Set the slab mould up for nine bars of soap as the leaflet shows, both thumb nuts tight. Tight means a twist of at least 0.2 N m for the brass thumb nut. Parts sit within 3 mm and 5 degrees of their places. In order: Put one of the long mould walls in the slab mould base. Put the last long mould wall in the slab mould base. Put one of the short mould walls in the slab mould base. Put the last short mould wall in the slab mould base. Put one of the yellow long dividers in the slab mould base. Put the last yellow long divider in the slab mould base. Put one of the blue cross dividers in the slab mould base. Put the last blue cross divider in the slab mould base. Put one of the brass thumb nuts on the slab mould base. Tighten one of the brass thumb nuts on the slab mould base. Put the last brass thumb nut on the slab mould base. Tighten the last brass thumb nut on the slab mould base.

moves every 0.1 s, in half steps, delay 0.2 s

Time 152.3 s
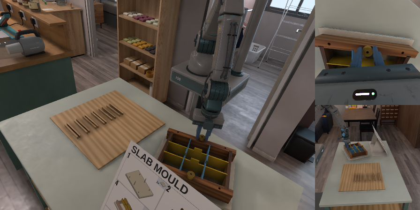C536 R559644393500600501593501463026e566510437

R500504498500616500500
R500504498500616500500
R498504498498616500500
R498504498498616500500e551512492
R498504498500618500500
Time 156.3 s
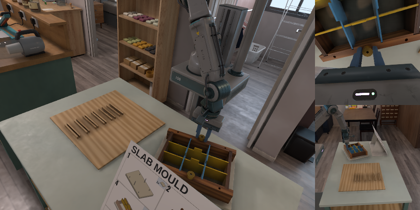C536 R559644393500600501429500570026e536516441

R500502500500620500500
R502502500500620500500
R502502500500620500500
R502502498500620500500
R502502498500620500500
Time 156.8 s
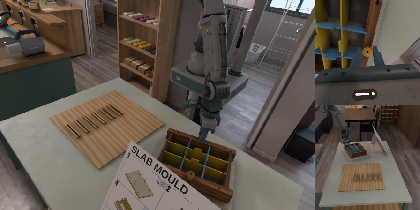C536 R559644393500600501533499594026e548511439

R502502498500618500500
R500502498500618500500
R500502498500620500500
R499502496498620500500
R499502496498620500500
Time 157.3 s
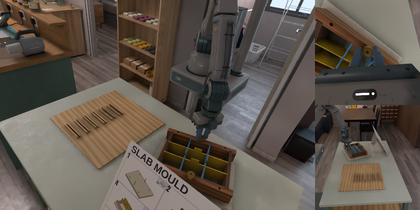C536 R559644393500600501599500512026e560510438

R499502496500620500500
R499502496500618500500
R499502496498618500500
R498502498498620500500
R498502498498620500500
